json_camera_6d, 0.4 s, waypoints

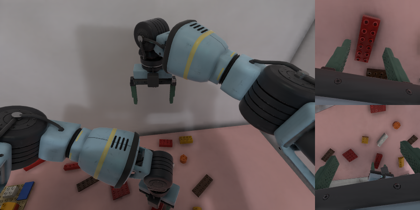R -14 -19 527, 0 78 63, 100 -2 3, 110. L 5 322 518, 0 77 63, 91 26 -32, 58. Base. Camera 634, 0 -77 -63
{"right": {"position": [-0.014, -0.019, 0.527], "rotation": [-0.034, -0.630, 0.776, 0.999, -0.022, 0.026], "gripper": 0.110}, "left": {"position": [0.005, 0.322, 0.518], "rotation": [0.415, -0.579, 0.702, 0.910, 0.261, -0.322], "gripper": 0.058}, "base": [0.000, 0.000, 0.000]}

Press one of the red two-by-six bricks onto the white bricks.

{"right": {"position": [-0.014, -0.019, 0.527], "rotation": [-0.034, -0.630, 0.776, 0.999, -0.022, 0.026], "gripper": 0.110}, "left": {"position": [0.002, 0.328, 0.522], "rotation": [0.412, -0.581, 0.702, 0.911, 0.258, -0.322], "gripper": 0.058}, "base": [0.000, 0.000, 0.000]}
